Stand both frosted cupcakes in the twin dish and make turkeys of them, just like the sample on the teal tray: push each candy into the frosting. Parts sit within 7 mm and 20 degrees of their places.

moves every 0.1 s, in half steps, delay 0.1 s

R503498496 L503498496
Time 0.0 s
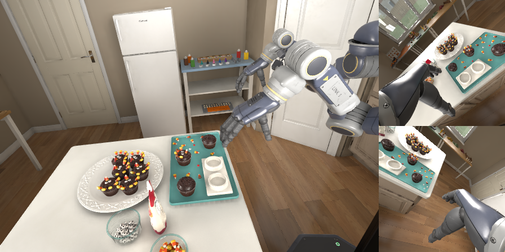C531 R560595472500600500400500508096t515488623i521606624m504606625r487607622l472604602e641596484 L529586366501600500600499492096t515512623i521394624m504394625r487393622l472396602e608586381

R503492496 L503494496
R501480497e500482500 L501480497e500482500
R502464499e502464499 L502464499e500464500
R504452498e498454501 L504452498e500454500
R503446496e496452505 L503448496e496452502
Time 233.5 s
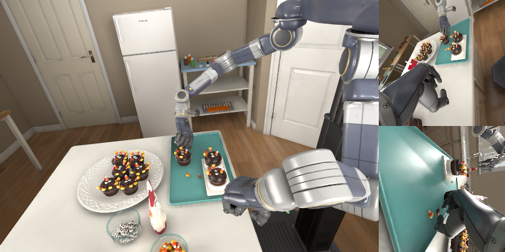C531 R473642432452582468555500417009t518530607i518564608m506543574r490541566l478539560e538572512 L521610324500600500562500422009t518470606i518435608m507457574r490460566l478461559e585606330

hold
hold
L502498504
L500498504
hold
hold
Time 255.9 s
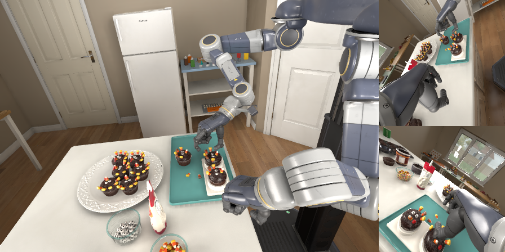C531 R500615392481595477413472459041t516510619i515589623m507544574r490540566l479539559e517543486 L521610324500600500562500422009t518470606i518435608m507457574r490460566l478461559e585606330

R440538464525458491500t501495505i500501502e491448453
R450572470521466496500t499499501e491492444
R466586482515476499500t499499500e493526452
R480582492509486500500t500498500i500501500e497542463
R493564499504494500500t500499500
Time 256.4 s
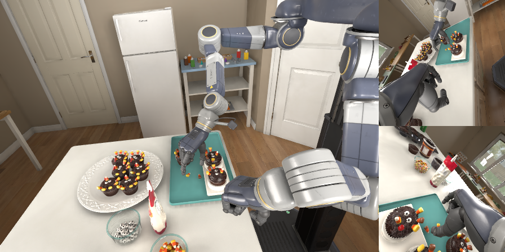C531 R488632385489599490427485433048t515504624i515590625m507544574r490540566l479539559e516541474 L521610324500600500562500422009t518470606i518435608m507457574r490460566l478461559e585606330

R500540500
R504520503
R504506503500500500500
hold
hold
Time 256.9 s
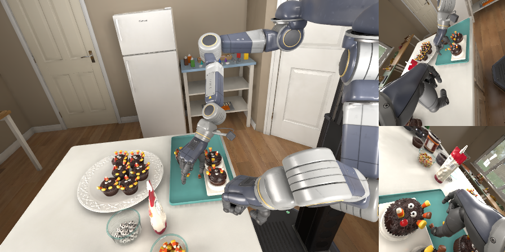C531 R488637385489599491428486433049t515504624i515590625m507544574r490540566l479539559e516545472 L521610324500600500562500422009t518470606i518435608m507457574r490460566l478461559e585606330

R501500502
hold
hold
hold
R504506503
R504514503
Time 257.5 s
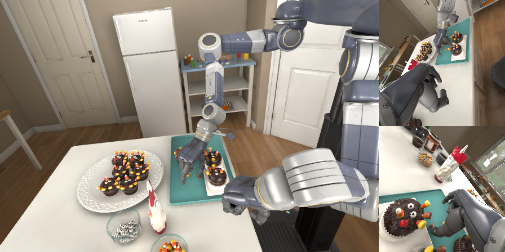C531 R488638385490599491428486432049t515504624i515590625m507544574r490540566l479539559e516546472 L521610324500600500562500422009t518470606i518435608m507457574r490460566l478461559e585606330

R500512500
R496504497
R489500492
R484500486
R477498483
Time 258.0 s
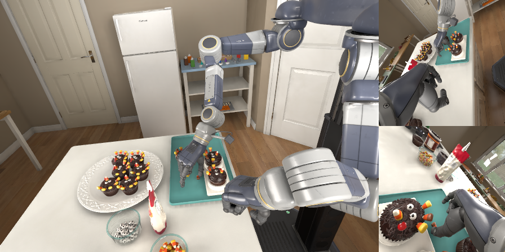C531 R486640383490599491427486433048t515504624i515590625m507544574r490540566l479539559e516547470 L521610324500600500562500422009t518470606i518435608m507457574r490460566l478461559e585606330

R476498481
R476498481
R476498481e502508478
R476498481
R476500481e504508478
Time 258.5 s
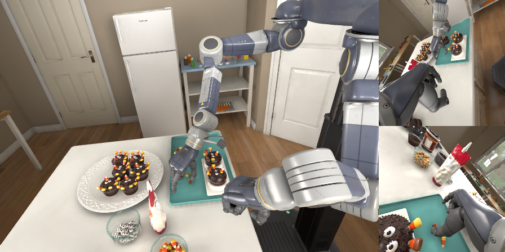C531 R479640377490599491428486432048t515504624i515590625m507544574r490540566l479539559e516548463 L521610324500600500562500422009t518470606i518435608m507457574r490460566l478461559e585606330

R476498481e503514476
R478496480
R487490489
R497484499
R502488504
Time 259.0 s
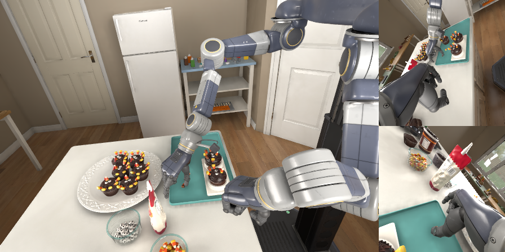C531 R474638373490599491428486433048t515504624i515590625m507544574r490540566l479539559e517548459 L521610324500600500562500422009t518470606i518435608m507457574r490460566l478461559e585606331

hold
hold
hold
R505486504503508501500t500501499i500497496
R508478507505518502500t501506493i501488482
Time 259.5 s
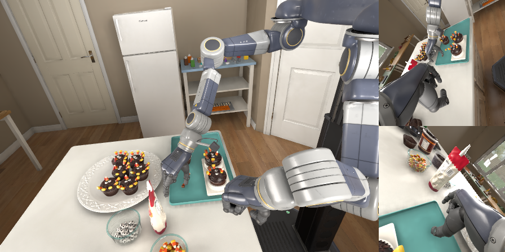C531 R474637373489599492426487434048t515504624i515589625m507544574r490540566l479539559e516547459 L521610324500600500562500422009t518470606i518435608m507457574r490460566l478461559e585606331

R513484511512534501500t501511485e503488476
R517496516518550500500t500510484i501491487e508496451
R517506520524564499500t500509488i501491497e517506428
R517514520525572496500t501511495i502490500e525524415
R516520518522566495500t501510498i501489500e532532418
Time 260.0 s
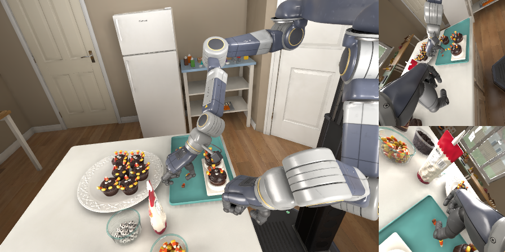C531 R477636378492599513403495475024t516519607i517571608m507544574r490540566l479539559e520547446 L521610324500600500562500422009t518470606i518435608m507457574r490460566l478461559e585606331

R514526518520552494500t501511499i500494499
R510526515513534495500t500501499i500499499
R507526510505516497500t500497499i501498499m500500498r500500498l500500499
R503516505t500498500i500499500m499500500r500501500l500500501
Rt500502500r500500501
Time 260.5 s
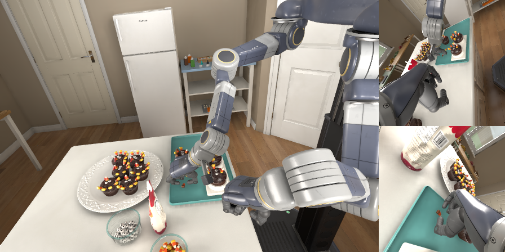C531 R479643381500597524400500502015t517524606i518565607m507544573r490540565l478539559e525555435 L521610324500600500562500422009t518470606i518435608m507457574r490460566l478461559e585606331

Rr500500501
Rt501504500
Rt500501499i500497499m500500499r500500499l501500499
Rt500502500i500499500m501500500r500500499
Ri500498500
Ri500501501m500500501r500500501
Rt500501500i500498500m499500500r500500499
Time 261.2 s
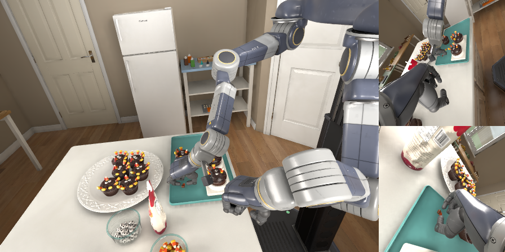C531 R479643381500597524400500502009t517529606i518563608m507543574r490540566l479539559e525555435 L521610324500600500562500422009t518470606i518435608m507457574r490460566l478461559e585606331

R499508503500496500500t500504500i500495500r500500501l500500501
R496516502500494500500t500505500
R499512503500494500500i500495500m500500501
Ri500495500
Rt500502500i500495500
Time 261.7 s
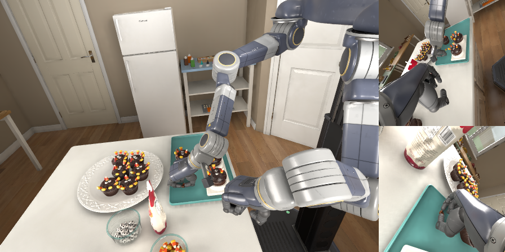C531 R478645381499597524400500498002t517534606i518558608m506543574r490540567l479539560e526556435 L521610324500600500562500422009t518470606i518435608m507457574r490460566l478461559e585606331

Rt500498500i500499500
Rt501500499i501499498m500500498r500500498l500500498
Rm500500497r500500497
R501498502t501503499i501497499l500500497
R501494502m500500497r500500497
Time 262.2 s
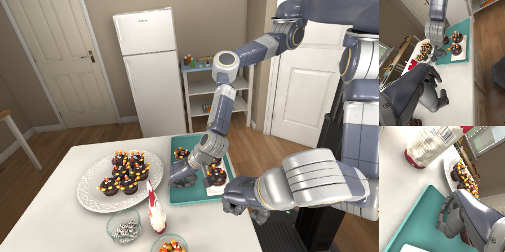C531 R478645381499597524400500498002t518534606i519557607m506543572r490540564l479539558e526556435 L521610324500600500562500422009t518470606i518435608m507457574r490460566l478461559e585606331

R503488501i500497500m500500497l500500498
R502484504r500501498l500501498
R502488504m500501498r500501498
hold
R503496501
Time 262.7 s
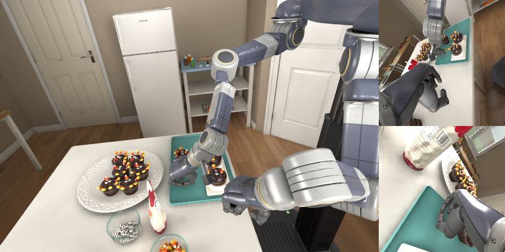C531 R478643381499597524400500498002t518534607i519557608m506544568r490541561l478540555e525555436 L521610324500600500562500422009t518470606i518435608m507457574r490460566l478461559e585606331

hold
hold
hold
R504492503500494500500
R506488503500486500500
R511492503500474500500e486476525
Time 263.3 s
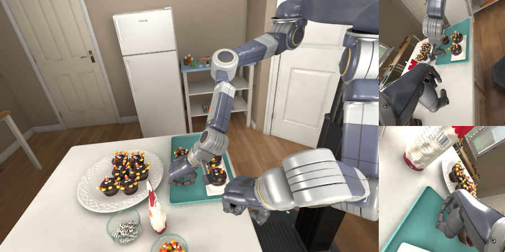C531 R479642380499597524400500495002t518534607i519557608m506544568r490541561l478540555e524553438 L521610324500600500562500422009t518470606i518435608m507457574r490460566l478461559e585606331

R513500504500464500500
R513504502500464500500
R510510502500472500500
R505514502498484501500
R504514503
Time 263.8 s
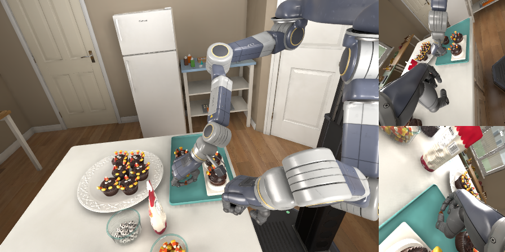C531 R481643380492597523405500468002t518534607i519557608m506544568r490541561l478540555e521551444 L521610324500600500562500422009t518470606i518435608m507457574r490460566l478461559e585606331

R504508503
hold
hold
Rt500502499i500498499
Rt500501500i500499500
Rt500499500i500501500
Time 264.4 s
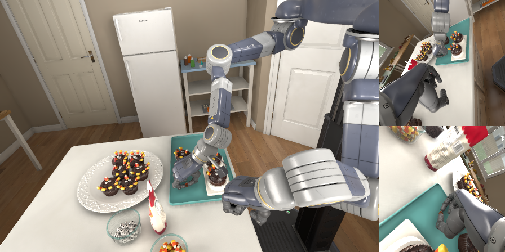C531 R481645381492597523406500467002t518534607i519557608m506544568r490541561l478540555e521552444 L521610324500600500562500422009t518470606i518435608m507457574r490460566l478461559e585606331

Rt500497500i500502500
Rt500496502i500504500
Rt500495501i499507500m500500502r500500501l500500501
Rt500498499m500500504r500500502l500499502
Ri499504499m500499505r500499503l501499503
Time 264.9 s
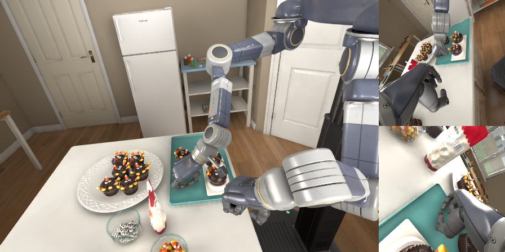C531 R481645381492597523406500467009t518529608i518562608m506544569r490541561l478540556e521552444 L521610324500600500562500422009t518470606i518435608m507457574r490460566l478461559e585606331

Rt500501499r500499503l501499503
Rm500500502r500500502
R502496504m500500501r500500502
R502488504l500500501
R501478502m500500501
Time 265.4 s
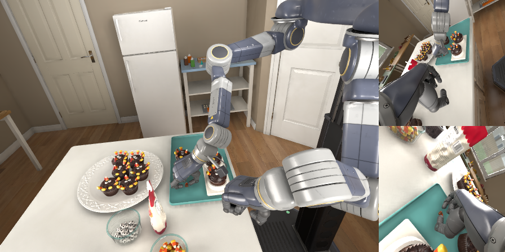C531 R481644381492597523406499467010t518529606i518565608m506543573r490540565l479539559e521551444 L521610324500600500562500422009t518470606i518435608m507457574r490460566l478461559e585606331

R503484501
hold
hold
R502492504507498501500
R504486503513494504500
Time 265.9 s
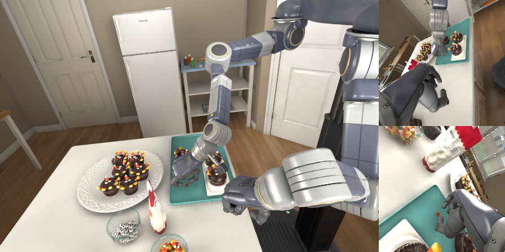C531 R481642381491597525406500466010t518529606i518565608m506543574r490540566l479539559e520550444 L521610324500600500562500422009t518470606i518435608m507457574r490460566l478461559e585606331

R504486500525490509500e514492461
R505494502534486514500e520504456
R505500502535484515500e521522462
R505506506531488516500
R505510504521492509500
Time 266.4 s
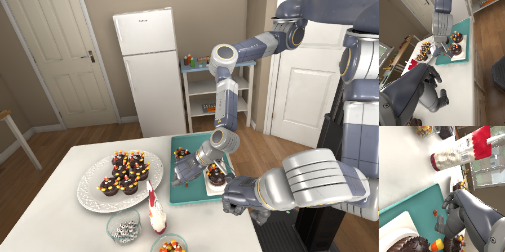C531 R481640382476585548410500456010t518529606i518565608m506543574r490540566l479539559e525552435 L521610324500600500562500422009t518470606i518435608m507457574r490460566l478461559e585606331

R504514503510496506500
R502510504
hold
hold
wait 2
R502508499500498500500t500505500i501495500
